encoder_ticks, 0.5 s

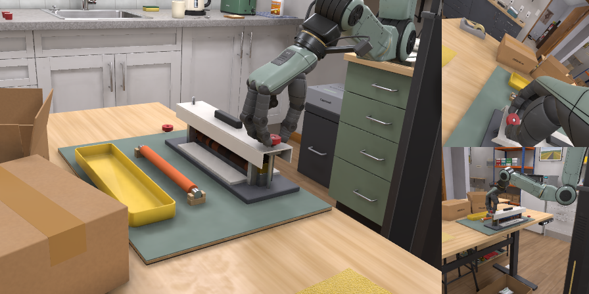R joints -43 -3 114 -18 -79 28, 452 282 131, -1 0 -100, 98 22 -1, 20, tips 20 36 149, 31 75 150, 8 76 149, -13 51 67. Torso joints 769. Base. Camera 714 1079 421, -19 -91 -36, -98 18 5
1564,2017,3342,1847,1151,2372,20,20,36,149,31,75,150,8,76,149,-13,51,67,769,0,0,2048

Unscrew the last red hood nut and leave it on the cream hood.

1703,2018,3341,2170,1191,1865,6,20,47,145,31,72,149,8,71,148,-13,51,67,769,0,0,2048
